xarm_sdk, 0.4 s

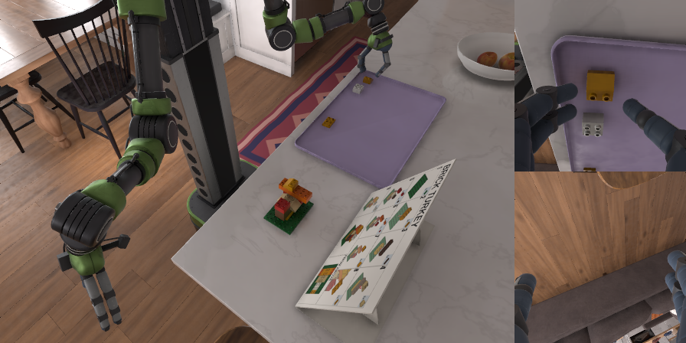R 387 -743 184, 27 -40 -88, 94 -6 32, 126, tips 0 -75 146, 12 74 147, -12 74 147. L 418 457 53, 0 -26 -96, 100 0 0, 45, tips 0 32 145, 12 -31 147, -12 -31 146. Base. Camera 827 -681 872, -43 45 -78, 78 63 -7
right.set_servo_cartesian([386.6, -743.4, 184.0, 159.9, 20.9, 78.7])
right.set_gripper_position(850)
right.move_thumb(0.0, -74.9, 145.6)
right.move_index(11.5, 73.7, 146.7)
right.move_middle(-11.5, 73.7, 146.7)
left.set_servo_cartesian([417.6, 456.9, 52.6, 180.0, 15.2, 90.0])
left.set_gripper_position(304)
left.move_thumb(0.0, 31.6, 145.2)
left.move_index(11.5, -30.5, 146.7)
left.move_middle(-11.5, -30.8, 146.5)
base.move(0.0, 0.0, 0.0)

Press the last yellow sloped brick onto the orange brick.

right.set_servo_cartesian([386.6, -743.5, 183.8, 159.9, 20.9, 78.7])
right.move_index(11.5, 73.6, 146.8)
right.move_middle(-11.5, 73.6, 146.8)
left.set_servo_cartesian([417.9, 456.6, 50.7, 180.1, 14.9, 90.3])
left.set_gripper_position(306)
left.move_thumb(0.0, 31.5, 145.2)
left.move_middle(-11.5, -30.3, 146.4)
base.move(-0.1, 0.1, 0.0)
